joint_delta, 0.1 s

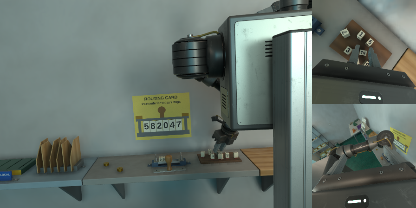R joints 142 37 -107 138 -2 -2 -38, 321 37 589, 7 95 -29, 98 -13 -18, 110. L joints 89 -2 -131 91 -69 -28 41, 563 138 49, 46 30 -84, 54 -84 0, 27. Torso joints 839. Base. Camera -656 280 451, 98 12 -13, 11 -99 -7

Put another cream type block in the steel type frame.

R500500500501500500500500 L492499496492506494495500 B500500500
